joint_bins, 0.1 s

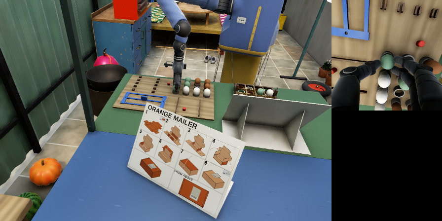R joints 110 41 -124 102 -67 10 -51, 777 -297 885, 0 0 -100, -94 -33 0, 29, tips 0 -26 177, 15 27 178, -15 23 178. Torso joints 666. Base. Camera 1977 146 1604, -75 -32 -59, -42 91 3

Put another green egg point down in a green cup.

132 128 129 129 125 131 128 23 128 128 128 128 128 128 128 128 128 128 128 128 128
